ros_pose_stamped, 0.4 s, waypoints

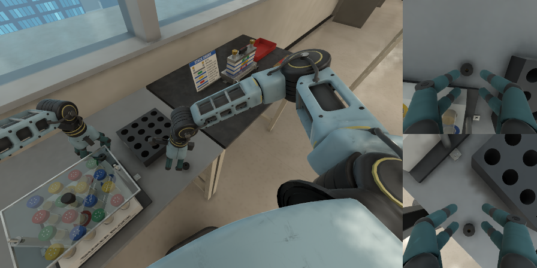R 415 -64 64, 11 25 -96, 92 -40 0, 42, tips 18 -29 131, 19 29 132, -19 29 131, -19 -29 131. L 583 180 61, 0 0 -100, 44 -90 0, 33, tips 19 25 131, 19 -25 131, -19 -24 131, -19 25 131. Base. Camera 120 -33 608, 53 -27 -81, -45 -89 0
right_pose: {position: {x: 0.4151, y: -0.0639, z: 0.0638}, orientation: {x: -0.828, y: -0.543, z: -0.116, w: 0.076}}
right_gripper: {position: 0.0416}
right_thumb: {thumb_x: 0.0184, thumb_y: -0.0291, thumb_z: 0.1314}
right_index: {index_x: 0.0186, index_y: 0.0287, index_z: 0.1315}
right_middle: {middle_x: -0.0186, middle_y: 0.0288, middle_z: 0.1312}
right_ring: {ring_x: -0.0186, ring_y: -0.0288, ring_z: 0.1308}
left_pose: {position: {x: 0.5833, y: 0.1797, z: 0.0613}, orientation: {x: 0.974, y: 0.226, z: 0.001, w: 0.000}}
left_gripper: {position: 0.0334}
left_thumb: {thumb_x: 0.0187, thumb_y: 0.0249, thumb_z: 0.1313}
left_index: {index_x: 0.0186, index_y: -0.0247, index_z: 0.1307}
left_middle: {middle_x: -0.0186, middle_y: -0.0244, middle_z: 0.1307}
left_ring: {ring_x: -0.0186, ring_y: 0.0247, ring_z: 0.1310}
base: {forward: 0.0000, left: 0.0000, turn_left: 0.000}

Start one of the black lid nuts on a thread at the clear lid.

right_pose: {position: {x: 0.4150, y: -0.0614, z: 0.0598}, orientation: {x: -0.836, y: -0.548, z: -0.002, w: 0.000}}
right_gripper: {position: 0.0412}
right_thumb: {thumb_x: 0.0184, thumb_y: -0.0289, thumb_z: 0.1314}
right_index: {index_x: 0.0186, index_y: 0.0292, index_z: 0.1316}
right_middle: {middle_x: -0.0186, middle_y: 0.0287, middle_z: 0.1311}
right_ring: {ring_x: -0.0186, ring_y: -0.0285, ring_z: 0.1308}
left_pose: {position: {x: 0.5833, y: 0.1797, z: 0.0613}, orientation: {x: 0.974, y: 0.226, z: 0.001, w: 0.001}}
left_gripper: {position: 0.0332}
left_thumb: {thumb_x: 0.0187, thumb_y: 0.0253, thumb_z: 0.1308}
left_index: {index_x: 0.0186, index_y: -0.0252, index_z: 0.1306}
left_middle: {middle_x: -0.0186, middle_y: -0.0246, middle_z: 0.1308}
left_ring: {ring_x: -0.0186, ring_y: 0.0248, ring_z: 0.1307}
base: {forward: -0.0001, left: -0.0001, turn_left: 0.000}
